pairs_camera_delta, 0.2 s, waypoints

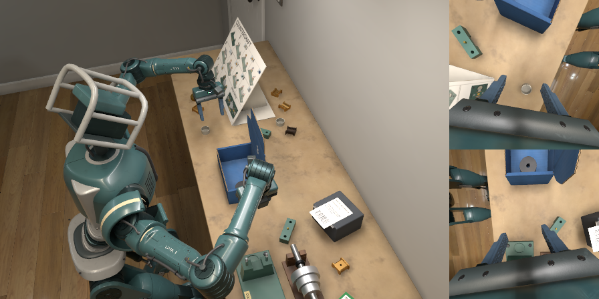R 88 171 1316, -3 53 85, 92 -32 24, 70. L -50 -137 1703, 13 83 54, -94 28 -20, 72. Base. Camera 1203, -7 -72 -69

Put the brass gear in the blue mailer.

R: position x=+0 y=+0 z=+0 | L: position x=-17 y=-41 z=+50 rotation rx=+2.7 ry=-2.1 rz=-0.9 | base forward=+0 left=+0 turn_left=+0.0
